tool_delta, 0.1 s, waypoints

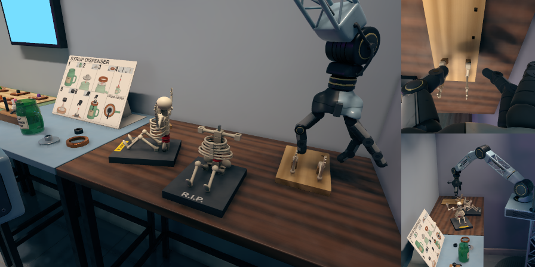R 354 289 596, 1 100 1, 91 0 -42, 78, tips 0 -58 176, 30 125 157, 0 43 178, -30 124 157. Camera 380, 1 38 92, 100 -3 0

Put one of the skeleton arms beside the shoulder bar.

R500500501501499501482t500509500i500500500m500488500r500500500
